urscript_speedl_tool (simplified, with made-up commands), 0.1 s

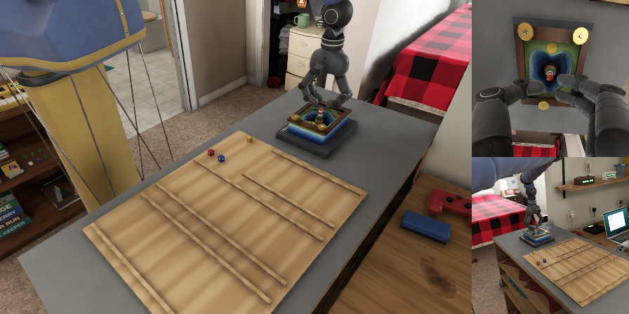R 253 473 835, 1 100 1, -76 0 65, 19, tips 0 -22 159, 15 20 160, -15 19 160. Camera 1438, -2 63 78, 100 4 0

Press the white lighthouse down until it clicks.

speedl(in_tool([0.000, 0.000, 0.000, 0.00, 0.00, 0.00]), a=5)
rq_move(223)
set_thumb([0.000, 0.000, 0.000])
set_index([0.000, 0.000, 0.000])
set_middle([0.000, 0.000, 0.000])
